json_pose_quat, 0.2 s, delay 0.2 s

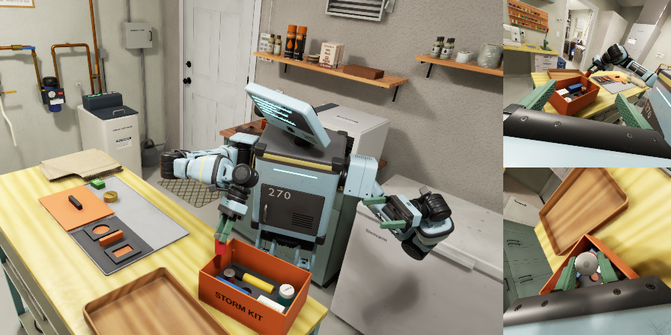R 490 -168 1188, 56 -16 -81, -70 -62 -36, 36. L 339 286 1304, 41 -91 -8, -91 -42 4, 110. Base. Camera 1329 104 1890, -87 -20 -45, -27 96 9
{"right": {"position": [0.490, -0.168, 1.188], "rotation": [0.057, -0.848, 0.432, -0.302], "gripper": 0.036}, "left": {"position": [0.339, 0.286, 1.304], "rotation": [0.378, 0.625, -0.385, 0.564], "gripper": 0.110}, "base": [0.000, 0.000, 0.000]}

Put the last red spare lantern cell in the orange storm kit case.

{"right": {"position": [0.500, -0.081, 1.165], "rotation": [0.038, -0.882, 0.396, -0.252], "gripper": 0.026}, "left": {"position": [0.339, 0.287, 1.304]}}
